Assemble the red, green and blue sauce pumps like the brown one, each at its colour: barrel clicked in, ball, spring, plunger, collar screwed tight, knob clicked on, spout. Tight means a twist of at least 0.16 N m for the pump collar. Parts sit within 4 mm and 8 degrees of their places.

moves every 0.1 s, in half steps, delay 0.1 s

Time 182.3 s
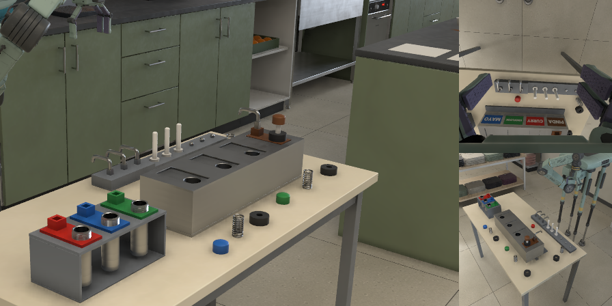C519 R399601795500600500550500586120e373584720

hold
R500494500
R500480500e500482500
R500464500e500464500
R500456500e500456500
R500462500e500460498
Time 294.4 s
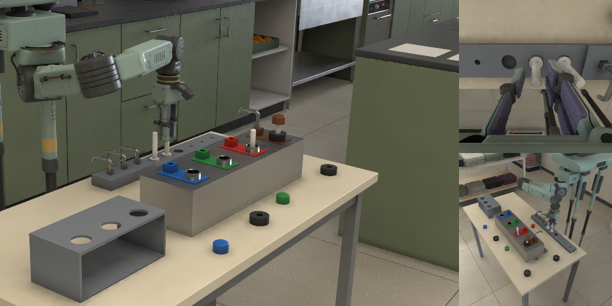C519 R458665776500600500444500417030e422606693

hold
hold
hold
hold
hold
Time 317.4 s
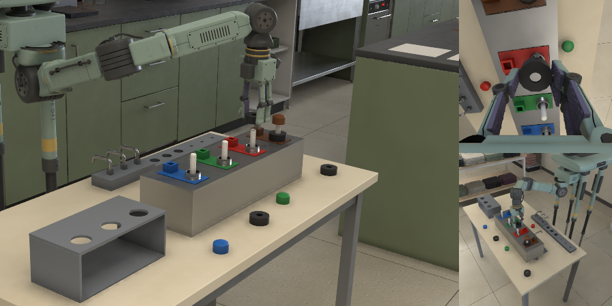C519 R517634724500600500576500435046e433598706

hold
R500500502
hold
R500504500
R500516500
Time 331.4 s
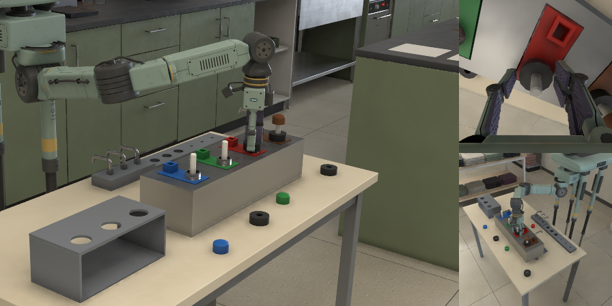C519 R517651724500600500511500599058e432611700

R500500500500500500500
R500500500500500500481
R500500500500502500500
R500500500500512500500
R500500500500546500500
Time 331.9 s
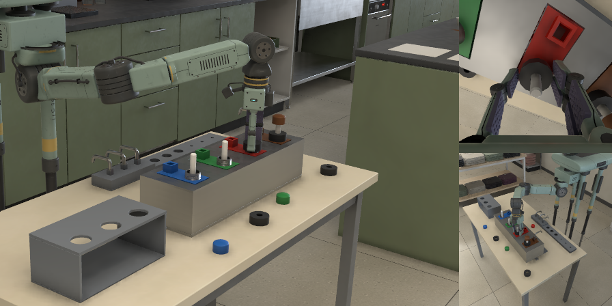C519 R517651724500600500512500599048e432611700

R500500500500582500500e494480500
R500500500500602500500
R500500500498604500500
R500500500498606500500
R500500500500604500500
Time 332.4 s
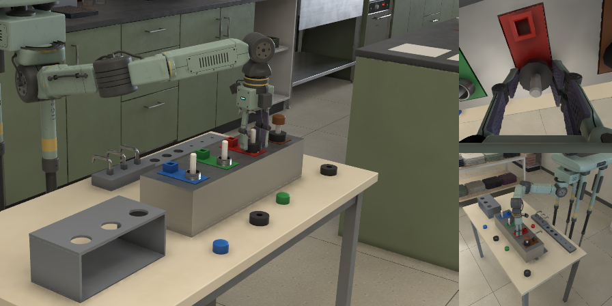C519 R517651724500600500580500560047e431607701

R500500498500604500500
R500500498500604500500
R500500498500606500500
R500500498500604500500
R500500500500604500500
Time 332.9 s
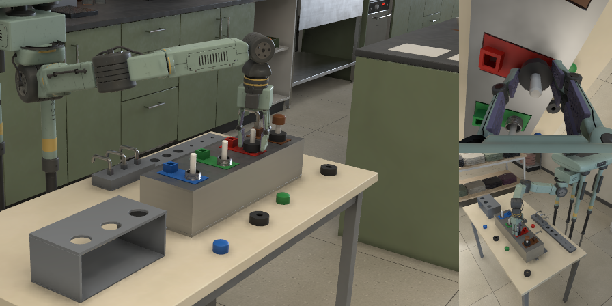C519 R517652724500600500595500468047e431605701

R498500498500604500500
R498500498500604500500
R498500498500604502500
R498500500500604502500
R498500500500604500500
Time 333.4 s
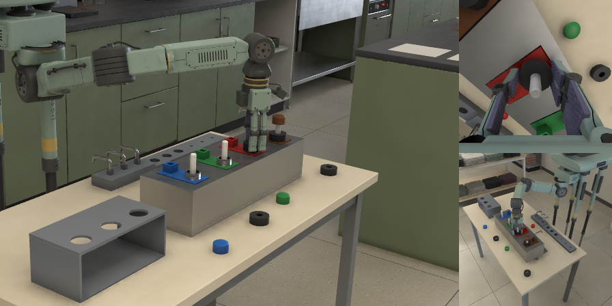C519 R517652724500600500527500404047e430602702

R498500500500604500500
R498500500500604502500
R498500500502604502500
R498500500502602500500
R498500500500604500500
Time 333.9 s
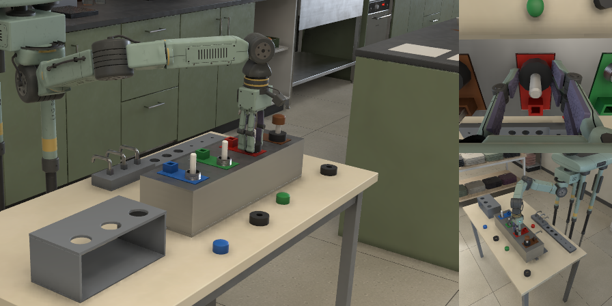C519 R517652724500600500436500423047e430598703

R498500500500604500500
R498500500500606500500e498498500
R498500502500606500500
R498500502500606500500e502510496
R498500502500606500500
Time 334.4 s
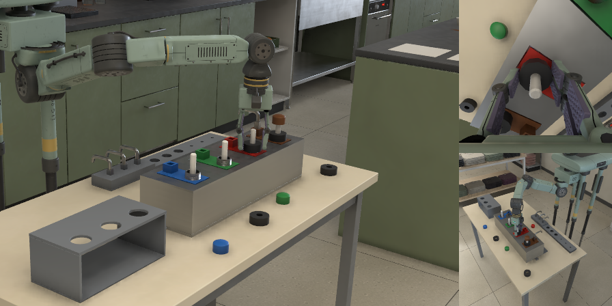C519 R517652724500600500401500510047e429595704

R498500500500602500500
R500500500500598500500
R500500502500560500500
R500500502500524500500
hold
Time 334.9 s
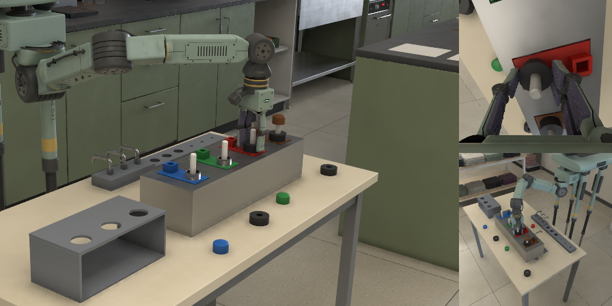C519 R517652724500600500435500576047e429594704

hold
hold
hold
R500500500500498500511
R500500500500488500500
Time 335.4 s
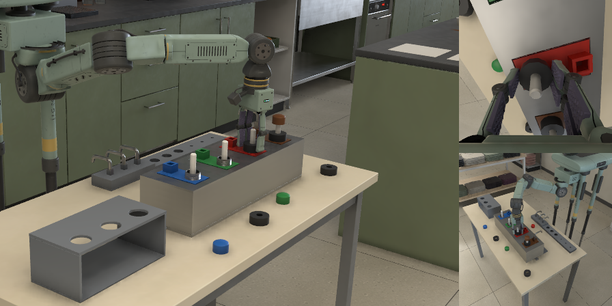C519 R517652724500600500435500576047e429594704

R500500500500454500500
R500500500500416500500
R500500500500400498500
R500500500500398500500
R500500500500396500500
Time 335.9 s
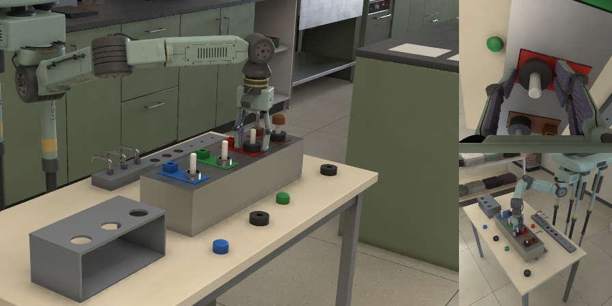C519 R517652724500600500403500524058e429596703

R500500500500396500500
R500500498500396500500
R500500500500396500500
R500500500500398500500
R500500500500394500500
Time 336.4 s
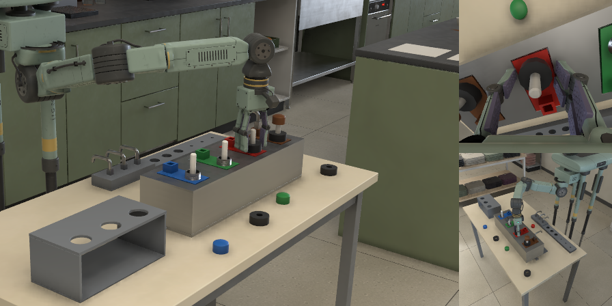C519 R517652724500600500425500434058e430600702

R500500500500394500500
R500500500500396500500
R500500500500398500500
R500500500500396500500
R500500500500394500500
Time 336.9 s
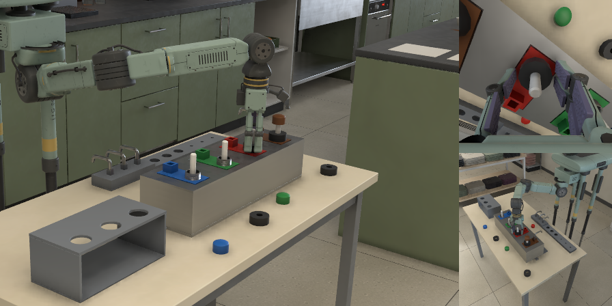C519 R517652724500600500512500401058e431604701

R500500500500394500500
R500500500500396500500
R500500500500396500500
R500500500500396500500
R500502500500396500500
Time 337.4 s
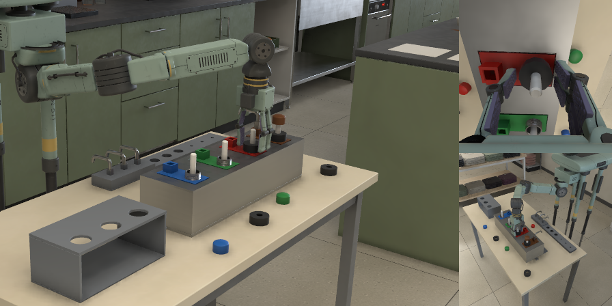C519 R517652724500600500589500455058e431606701

R500500500500396500500
R500500500500396500500
R500500500500396500500
R500500500500396500500
R500500500500398500500
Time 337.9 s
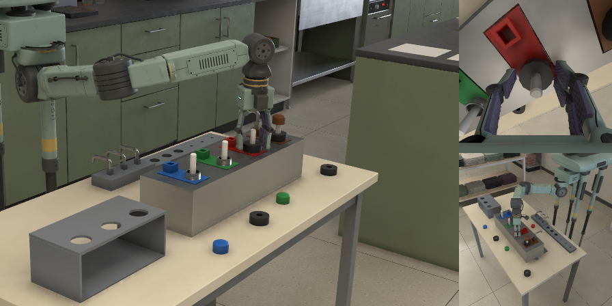C519 R517652724500600500587500549058e432609700

R500500500500396500500
R500500500500394500500
R500500500500406500500
R500500500500440500500
R500500500500478500500
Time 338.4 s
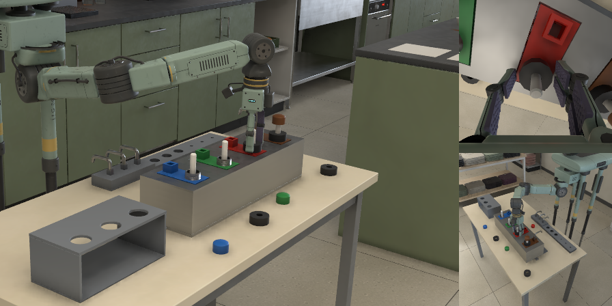C519 R517652724500600500516500599058e432610700

hold
hold
R500500500500502500481
R500500500500512500500
R500500500500544500500
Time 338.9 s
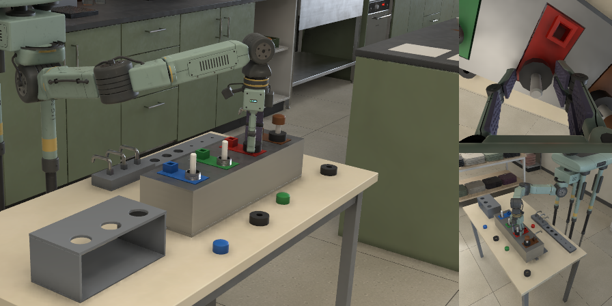C519 R517652724500600500513500599055e432611700

R500500500498578500500
R500502500498596500500e500500500
R500502500500602500500
R500502500500598500500
R500502498500600500490
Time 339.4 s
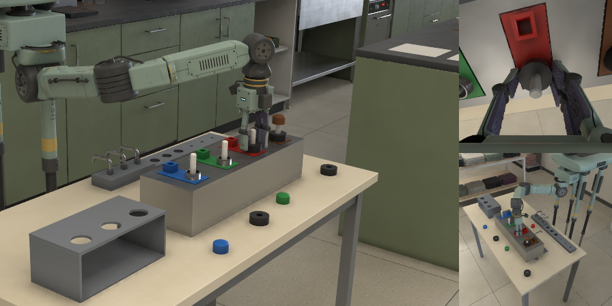C519 R517652724500600500578500563046e432610700

R500502498500598500500
R500502498500598500500
R500502498500598500500
R500502498500600500500
R498502498500598500500
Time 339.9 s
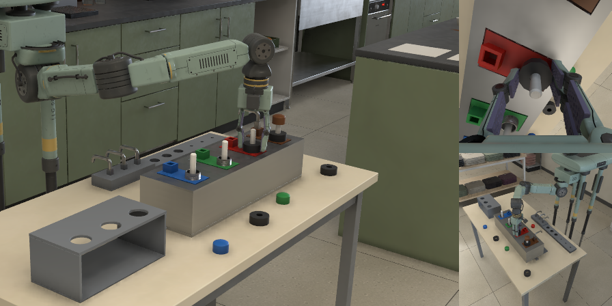C519 R517652724500600500597500476046e432608700

R498502498500598500500
R498502498500600500500
R498502498500598500500
R498502498500598500500
R498502500500600500500
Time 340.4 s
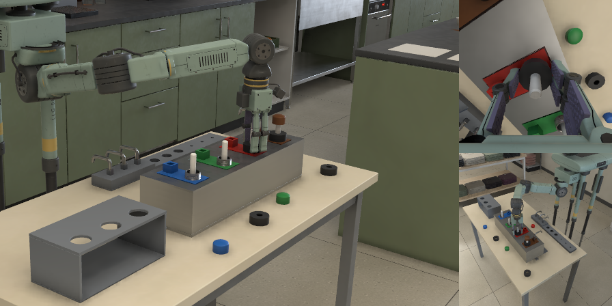C519 R517652724500600500539500408046e431606701

R498502500500598500500
R498502500500598500500
R498502500500600500500
R498502500500596500500
R498502500500580500500
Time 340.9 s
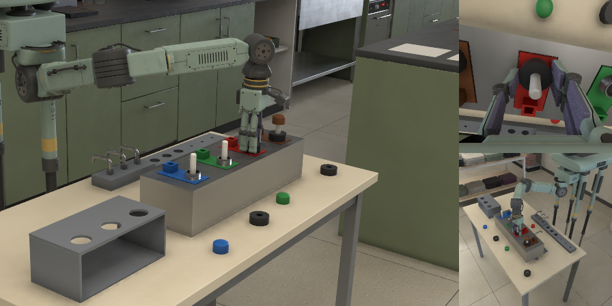C519 R517652724500600500451500413046e430603701

R498502500500562500500
R498502500500554500500
R498502500500552500500e502502500
R498502502500550500500
R498502502500552500500
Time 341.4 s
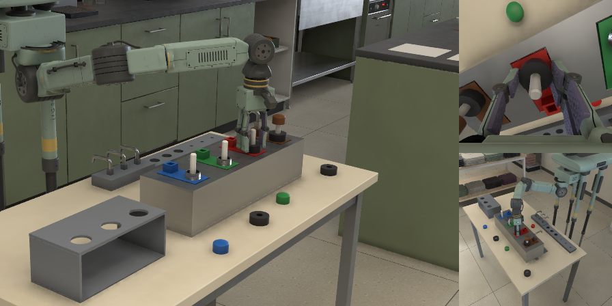C519 R517652724500600500412500453046e430601702

R498500502500552500500
R498500502500552500500
R498500502500552500500
R498500502500550500500
R498500502500538500500
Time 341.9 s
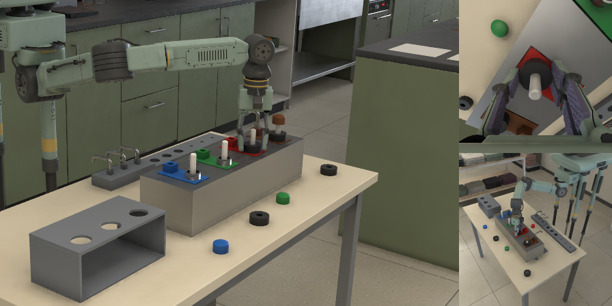C519 R517652724500600500400500500046e430599702

R500500500500490500500
hold
hold
hold
hold
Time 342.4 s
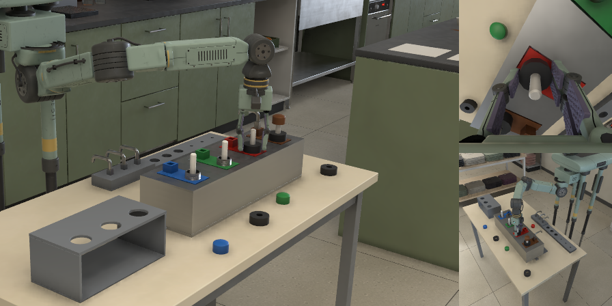C519 R517652724500600500400500501046e430599702

R500500500500498500511
hold
hold
hold
hold
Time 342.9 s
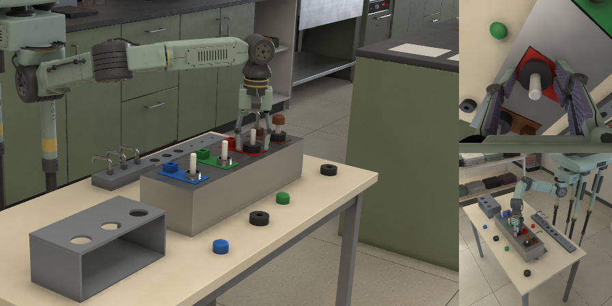C519 R517652724500600500400500500057e430599702

hold
hold
hold
R500478500
R500452500
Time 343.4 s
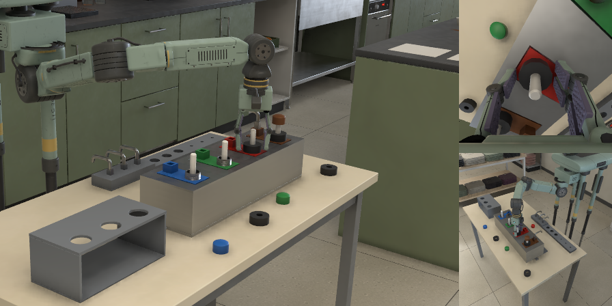C519 R517652724500600500400500500057e430599702

R500424502
R500412502
R500422500
R500442500
R500470500
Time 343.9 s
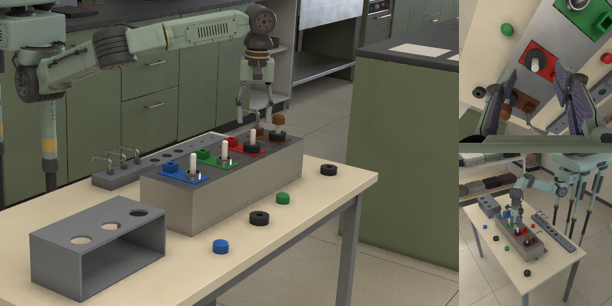C519 R517633724500600500400500500057e430592707

hold
hold
hold
hold
hold
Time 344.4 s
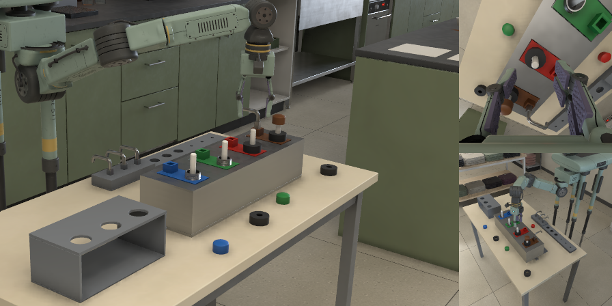C519 R517630724500600500400500500057e431590708

R500502498
hold
hold
hold
B501502500
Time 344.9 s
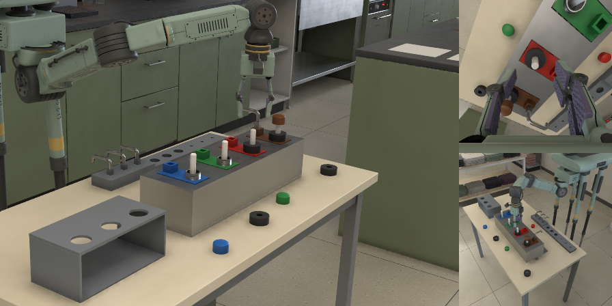C519 R517630724500600500400500500057e430590708

B503507500
B505514500
B508521500
B511528500
B513533500
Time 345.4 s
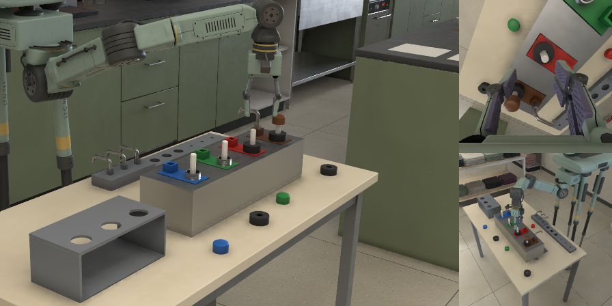C519 R523630728500600500400500500057e435590712

B515537500
B516539500
B516539499
B515539499
B514537500
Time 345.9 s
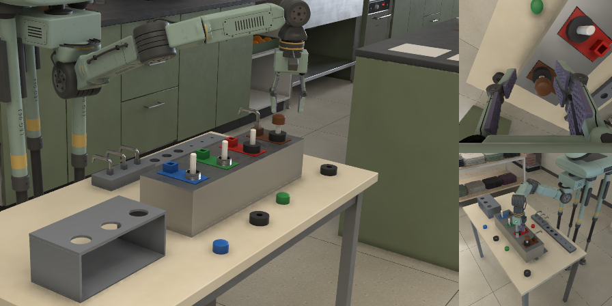C519 R541631740500600500400500500057e453590724

B513533500
B511528500
B509522500
B506515500
B503507500
